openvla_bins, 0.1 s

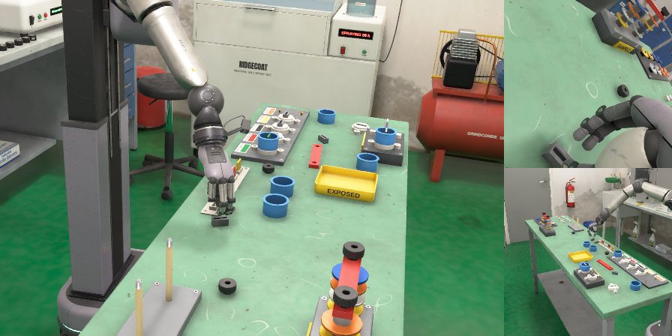R -58 72 1161, -7 91 40, 30 40 -86, 19, tips 13 24 104, 20 56 105, 5 56 105, -9 34 55. Base. Camera 576, 6 -91 -40

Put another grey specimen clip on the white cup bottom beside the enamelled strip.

128 131 129 128 128 128 45 128 128 128 128 128 128 128 128 128 128 128 128 128 128 128
